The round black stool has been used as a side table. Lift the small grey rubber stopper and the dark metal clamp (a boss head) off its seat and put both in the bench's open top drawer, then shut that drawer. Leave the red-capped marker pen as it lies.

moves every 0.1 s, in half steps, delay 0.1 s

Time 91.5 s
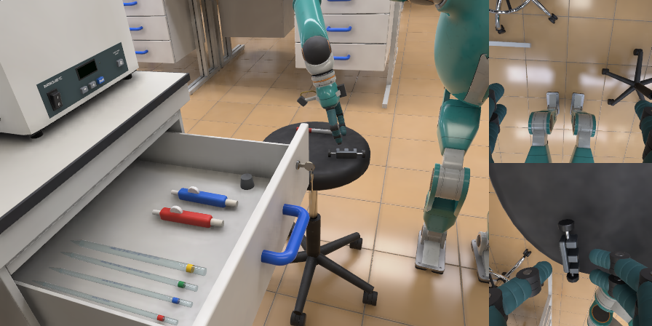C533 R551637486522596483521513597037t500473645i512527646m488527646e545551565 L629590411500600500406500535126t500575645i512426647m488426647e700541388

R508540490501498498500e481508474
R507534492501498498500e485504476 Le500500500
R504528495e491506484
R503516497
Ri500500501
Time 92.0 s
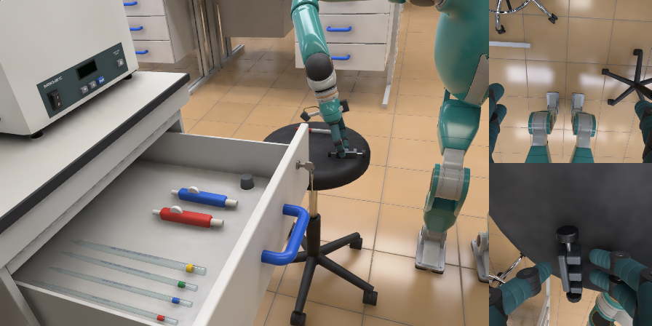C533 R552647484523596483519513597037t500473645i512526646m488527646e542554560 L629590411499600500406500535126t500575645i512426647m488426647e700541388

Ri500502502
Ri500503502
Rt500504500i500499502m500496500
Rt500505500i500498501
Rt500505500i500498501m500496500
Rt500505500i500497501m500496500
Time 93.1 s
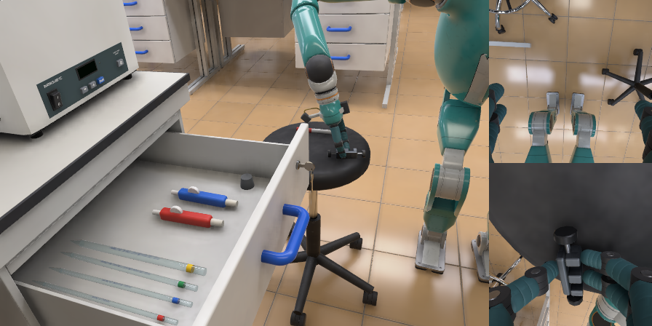C533 R552647484523596483519513597021t500480646i512518646m488519646e541554559 L629590411500600500406500535126t500575645i512426647m488426647e700541388

Rt500501500i500502501m500501500
Rt500507498i500498500m500497499
Rt500514495i500493498m500492497
R499498502t500516493i500490497m500488495
R496478501
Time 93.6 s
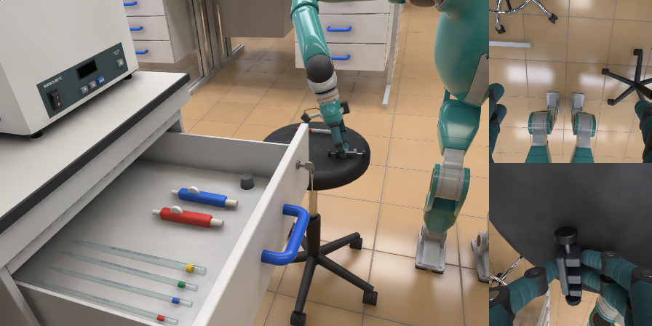C533 R552647484523596483519513597019t500482645i512517645m488518646e541554559 L629590411500600500406500535126t500575645i512426647m488426647e700541388

R488454498t500512496i500491498m500489497
R470436494500506500500t500508497i500492498m500491497
R453426490500514500500t500509497i500491498m500490497
R437426486500516500500t500511496i500490497m500489496
R428428483500518500500t500513495i500489496m500488495
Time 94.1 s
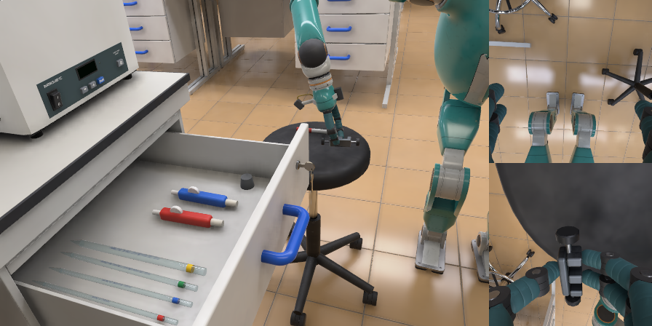C533 R546634482522596481524513596018t500482645i512518646m488518646e544551563 L629590411500600500406500535126t500575645i512426647m488426647e700541388

R424434475500518500500t500514495i500489496m500487495
R425438467500518500500
R423444460502518501500
R423448454502518501500
R423450447500518500500
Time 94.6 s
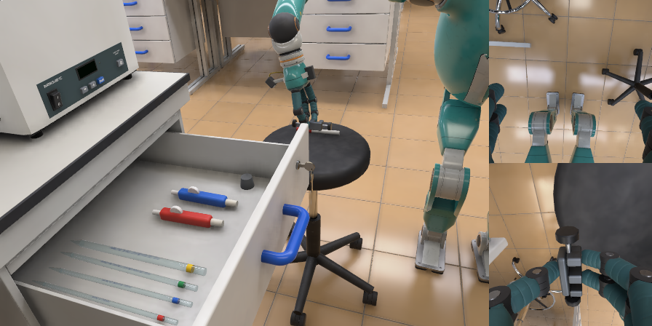C533 R526616475519596478540513591018t500482645i512517646m488517646e541548558 L629590411500600500406500535126t500575645i512426647m488426647e700541388

R424454445500518500500
R425458444500520500500
R426460440499520502500
R427468436499518502500
R431476431500518500500
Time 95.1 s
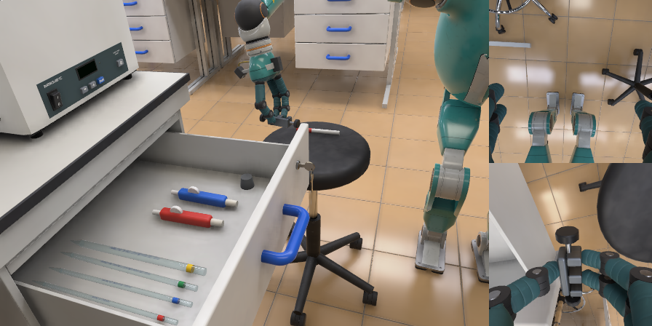C533 R506604460515595474556513582018t500482645i512517646m488517646e533541540 L629590411500600500406500535126t500575645i512426647m488426647e700541388

R436490422502520501500
R444506419501520503500e510438364
R465530420501520503500e515474374
R489558424499520502500
R504572429499520502500
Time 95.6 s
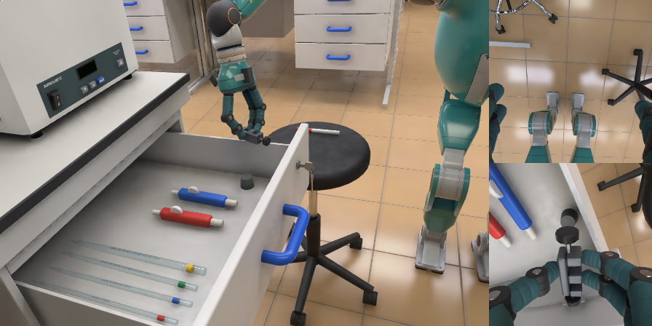C533 R491603438510596473569513571018t500482645i512517646m488517646e534527507 L629590411500600500406500535126t500575645i512426647m488426647e700541388

R512576436499518502500
R514578450500516500500
R510576465500512500500
R506564483
R502552494499502502500i500488496m500488496
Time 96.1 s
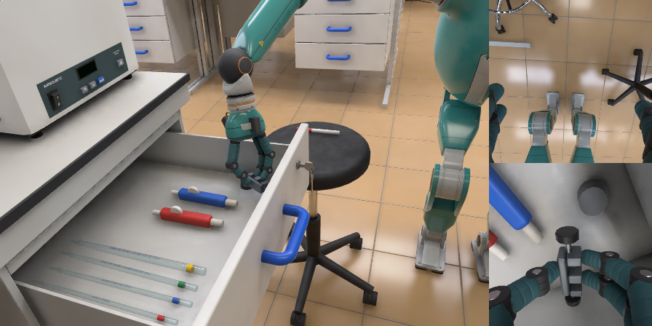C533 R494623422506596471579513560018t500482645i512517646m488517646e538536487 L629590411500600500406500535126t500575645i512426647m488426647e700541388

R500534500
R500520500
R499508502
R500502500
hold
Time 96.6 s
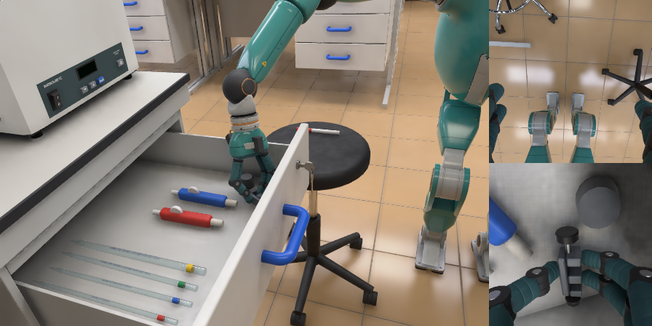C533 R494632421505596471579514560018t500482645i512517646m488517646e538541484 L629590411500600500406500535126t500575645i512426647m488426647e700541388

hold
Rt500507498i500494498m500494498
Rt500501500i500499500m500499500
Rt500499500i500502500m500502500
Rt500498499i500503500m500503500
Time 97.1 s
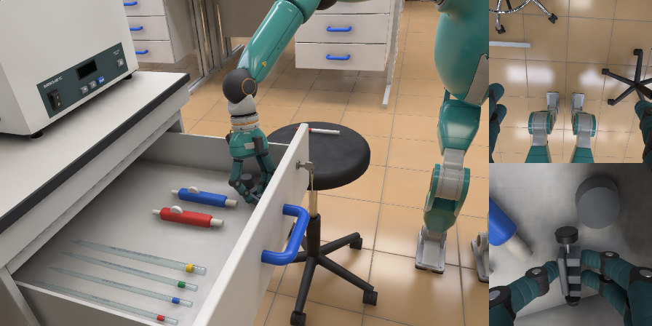C533 R494632421505596471579514560019t500481646i512517646m488517646e538541484 L629590411500600500406500535126t500575645i512426647m488426647e700541388

Rt500497499i500505500m500504500
R500502500
Rt500498500i500504501
Ri500504501
R500486500i500505501m500501500
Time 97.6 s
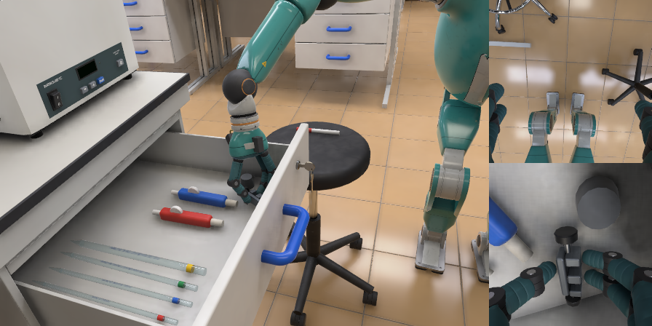C533 R494632421505596471579514560026t500477645i512520645m488521647e538541484 L629590411500600500406500535126t500575645i512426647m488426647e700541388

R499456502
R499426504500506500500i500502501m500501500
R500406506502512501500m500501500
R501398509503518503500t500499501m500501500
R505394510503520503500e499438551
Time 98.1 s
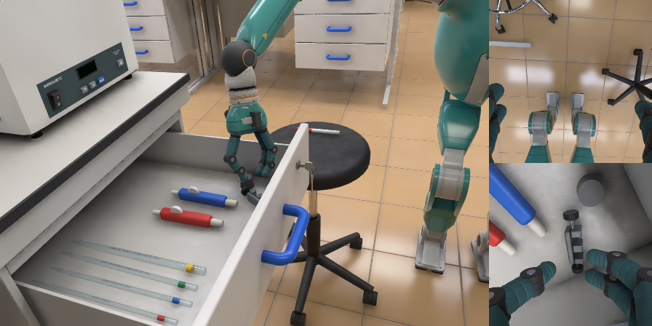C533 R493614422502596471582514555029t500477645i512524647m488523647e538531489 L629590411500600500406500535126t500575645i512426647m488426647e700541388

R525402509503520503500e498448559
R554414502503520503500e499456561
R583436493503520503500e504462548
R602460487505522504500e511464529
R610486488506522502500
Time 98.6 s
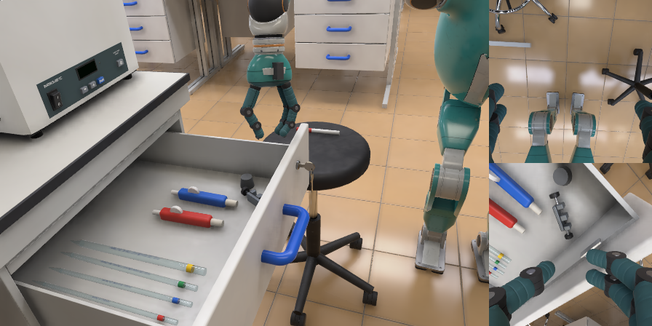C533 R509591423491596475592517536030t500476646i512524647m488523647e539515506 L629590411500600500406500535126t500575645i512426647m488426647e700541388

R613508491504522501500
R602536500503522503500
R585562507505522504500
R564582512506522502500e514496454
R546594514504522501500e496526456
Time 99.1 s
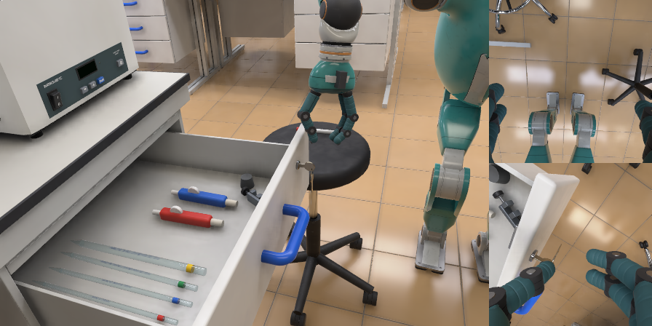C533 R532601423483597481596521519030t500476646i512524647m488523647e544507501 L629590411500600500406500535126t500575645i512426647m488426647e700541388

R529590514502518501500e489538464
R515576512500510500500e487538476
R506550508500504500500e487532489
R501522503500502500500e492516497
hold
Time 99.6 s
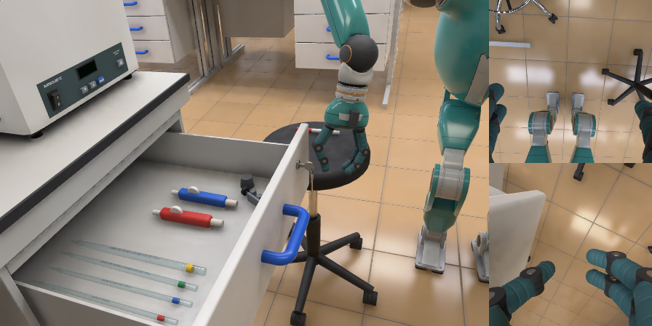C533 R537621426480597484597521509030t500476646i512524647m488523647e542516492 L629590411500600500406500535126t500575645i512426647m488426647e700541388

hold
hold
R483498507
R464498513
R451498519498500499500
R443500522
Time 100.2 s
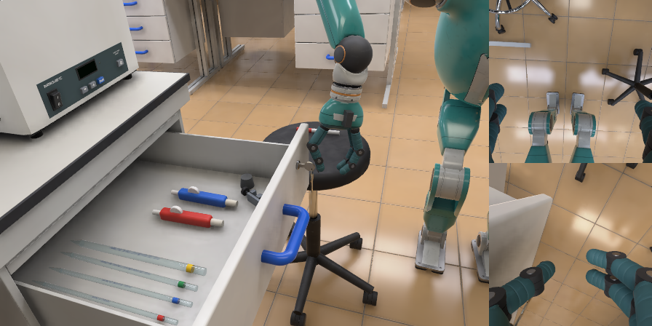C533 R533620427481597484597521509030t500477646i512524647m488523647e540517496 L629590411500600500406500535126t500575645i512426647m488426647e700541388

R422502530
R407502535t500497500
R397502538t500496500
R395502539500500500500
R394502541t500496500
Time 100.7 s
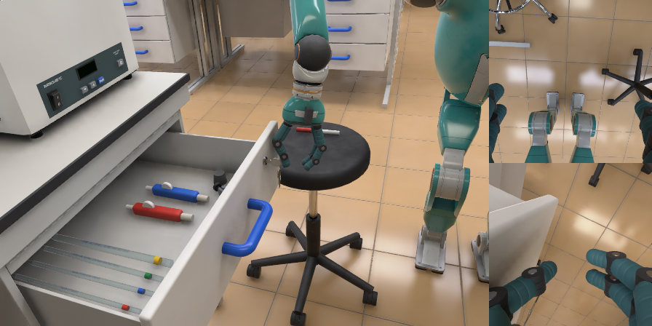C533 R514620434480597484597521509029t500477646i512524647m488523647e536521505 L629590411499600500406500535126t500575645i512426647m488426647e700541388

R394502541
R392502542499502502500t500496500
R392500542
R394500541
R401498539
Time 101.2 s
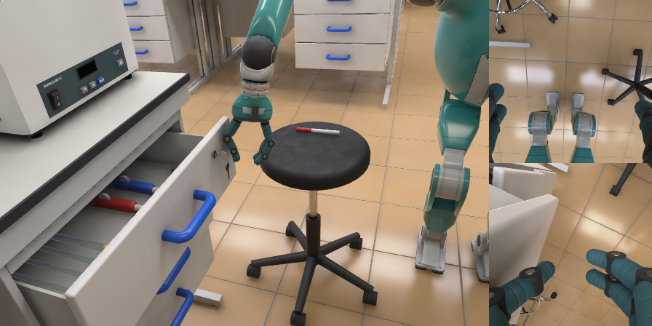C533 R487620445480597484597522509031t500475646i512524647m488523647e534526509 L629590411499600500406500535126t500575645i512426647m488426647e700541388

R414498533
R431498528
R448498520t500499499
R465498515
R482498509
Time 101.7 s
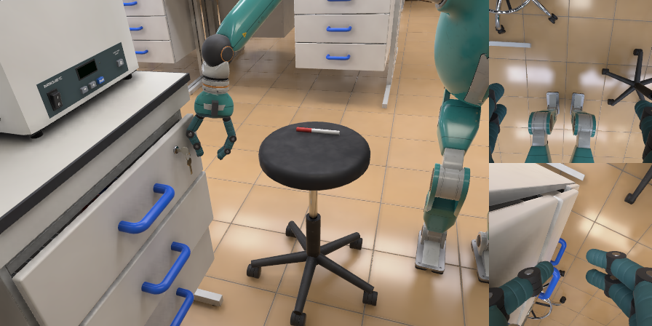C533 R467620452481597483597521509032t500474645i512524647m488523647e533532503 L629590411500600500406500535126t500575645i512426647m488426647e700541388

R493498502t500499500
R498500499
Rt500499501
hold
R495500502t500500501
R492500504
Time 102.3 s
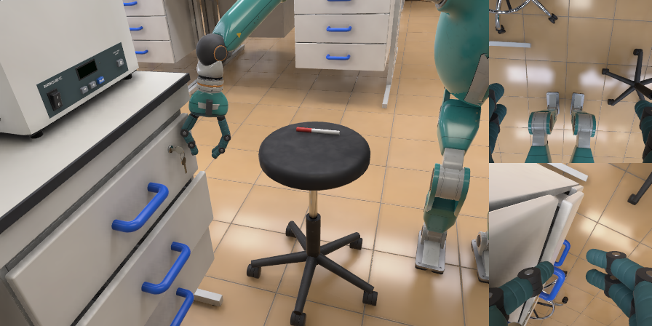C533 R465620453480597483597522509032t500474645i512524647m488523647e533534502 L629590411500600500406500535126t500575645i512426647m488426647e700541388

R490502505
R490502505500500500500
R500500500
R502502501t500497500
Rt500497500
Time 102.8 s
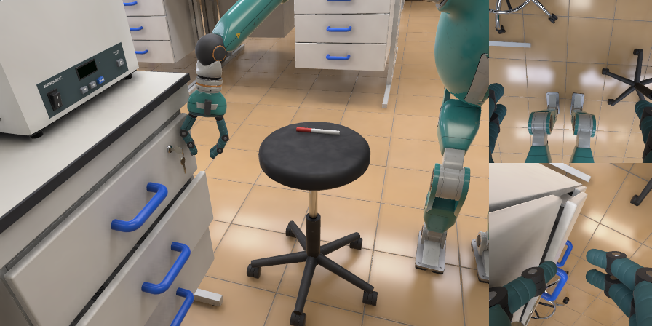C533 R464620453479596483597523509029t500477646i512524647m488523647e534534501 L629590411499600500406500535126t500575645i512426647m488426647e700541388

R501500503
Rt500498500
hold
R504498499t500494500i500504500m500505500
R524494492t500487499i500509500m500510500
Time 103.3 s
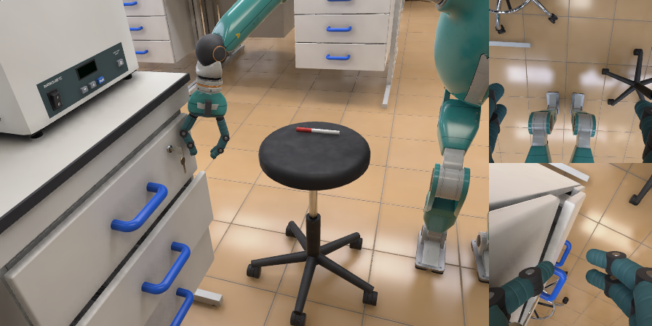C533 R464620453480596483597522509032t500475646i512524647m488523647e534534501 L629590411500600500406500535126t500575645i512426647m488426647e700541388

R547488483
R562484475t500495500
R562484475501500498500t500501500
R552486478
R540490484
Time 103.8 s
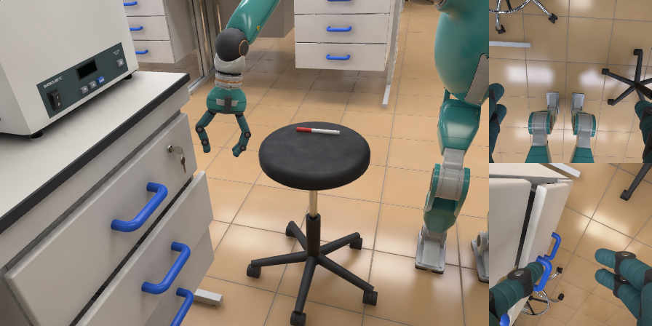C533 R477616449479596484597522509051t500465645i512533647m488533647e534527508 L629590411500600500406500535126t500575645i512426647m488426647e700541388

R522496493
hold
R500500500
hold
hold
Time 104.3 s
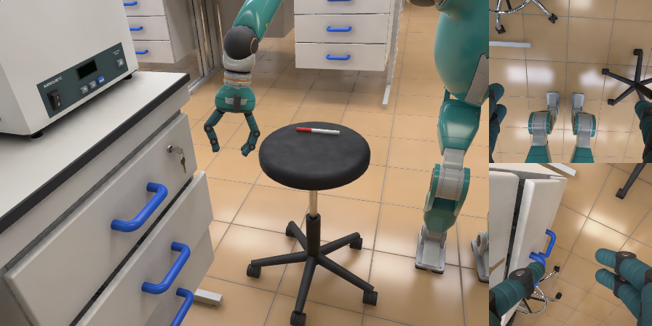C533 R480615447480597484597522509050t500465645i512533647m488533647e534526510 L629590411500600500406500535126t500575645i512426647m488426647e700541388

hold
hold
hold
hold
hold
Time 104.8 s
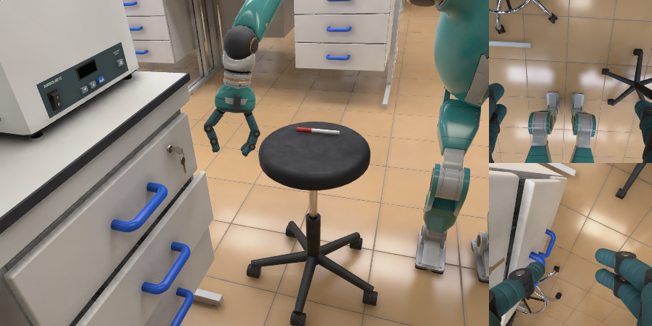C533 R480615447480597484597522509050t500465645i512533647m488533647e534526510 L629590411500600500406500535126t500575645i512426647m488426647e700541388

done
